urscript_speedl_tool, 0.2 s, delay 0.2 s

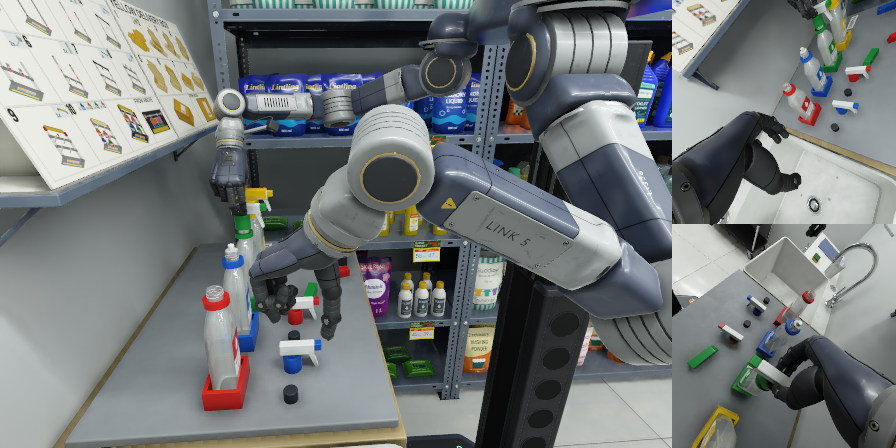R -231 273 830, -1 98 22, 7 22 -97, 14, tips 15 31 124, 24 60 126, 6 60 125, -10 43 56, -22 41 51. L -44 262 367, 0 100 0, 84 0 -55, 57, tips 15 -11 125, 24 -83 126, 6 -83 126, -10 -40 66, -21 -39 59. Base. Camera 563, 0 36 93, 100 1 0

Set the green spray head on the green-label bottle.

speedl(in_tool([0.000, 0.000, 0.000, 0.00, 0.06, 0.25]), a=5) # right
rq_move(254) # right
set_thumb([-0.001, 0.019, -0.007]) # right
set_index([-0.002, -0.006, -0.001]) # right
set_middle([-0.002, -0.006, -0.005]) # right
set_ring([0.000, 0.000, 0.000]) # right
set_little([0.000, 0.000, 0.000]) # right
speedl(in_tool([0.000, 0.000, 0.000, 0.00, 0.00, 0.00]), a=5) # left
rq_move(103) # left
set_thumb([0.000, 0.000, 0.000]) # left
set_index([0.000, 0.000, 0.000]) # left
set_middle([0.000, 0.000, 0.000]) # left
set_ring([0.000, 0.000, 0.000]) # left
set_little([0.000, 0.000, 0.000]) # left
set_base([0.000, 0.000, 0.00])
